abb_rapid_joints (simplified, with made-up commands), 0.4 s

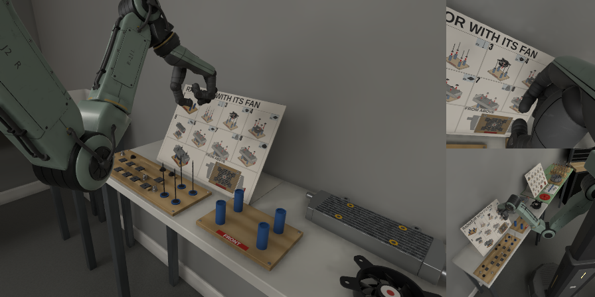R joints -79 21 120 -31 -111 32, 267 499 252, 3 3 -100, 89 46 4, 3, tips 23 41 129, 24 72 131, 8 52 90, -13 48 79. Torso joints 735. Base. Camera 384 -228 445, -5 92 -39, 100 7 4
MoveAbsJ [-79.0,21.3,120.1,-31.5,-111.0,32.1], v10, fine, tool0;
g_MoveTo 2.8;
Set_thumb [22.5,40.5,129.0];
Set_index [24.3,72.3,130.6];
Set_middle [7.9,52.4,89.9];
Set_ring [-13.2,48.4,79.4];
Set_torso [734.9];
Set_base [0.0,0.0,0.0];

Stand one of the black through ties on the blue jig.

MoveAbsJ [-77.7,7.0,130.8,-22.7,-100.8,23.6], v200, fine, tool0;
g_MoveTo 2.9;
Set_index [24.1,72.7,130.7];
Set_middle [7.9,52.5,90.1];
Set_ring [-13.2,48.3,79.3];
Set_base [-0.2,0.0,0.0];
